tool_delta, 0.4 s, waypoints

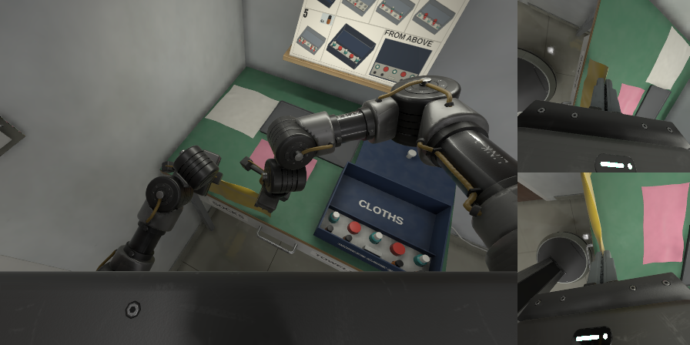R 15 635 293, -18 96 22, 37 -14 92, 2. L -149 634 356, -7 91 41, 35 -36 86, 2. Base. Head 0 60. Camera 783, 0 86 50, 100 0 0

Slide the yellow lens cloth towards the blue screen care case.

R502501502500500500503 L503501503500500500503 B438503439 E501500
